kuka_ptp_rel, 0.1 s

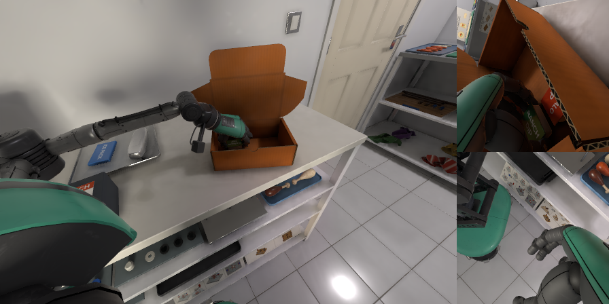R joints 55 78 -47 117 103 -91 -32, 348 -293 896, -36 -30 -88, 20 90 -39, 60, tips 15 9 124, 24 85 125, 6 85 125, -9 41 66, -22 39 59. L joints 59 79 -51 117 77 -49 -28, 522 284 920, 35 22 -91, -54 84 0, 46, tips 16 -17 125, 20 -78 125, 4 -78 126, -13 -71 122, -28 -82 109. Torso joints 216. Base. Head 32 33. Camera 145 46 1273, 62 44 -65, 52 -85 -8

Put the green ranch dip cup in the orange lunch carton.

R: PTP_REL {A1 -0.02, A2 0.05, A3 0.01, A4 0.00, A5 0.03, A6 0.03, A7 -0.05}
R: GRIP(60.3)
L: PTP_REL {A1 0.00, A2 0.00, A3 0.00, A4 0.05, A5 -0.05, A6 -0.01, A7 0.06}
L: GRIP(48.7)
L: SET_thumb({thumb_x 0.0, thumb_y 1.3, thumb_z 0.3})
L: SET_index({index_x -0.2, index_y -1.6, index_z 0.0})
L: SET_middle({middle_x -0.1, middle_y -1.6, middle_z 0.3})
L: SET_ring({ring_x 0.0, ring_y -1.4, ring_z 0.0})
L: SET_little({little_x 0.0, little_y -1.5, little_z 0.0})
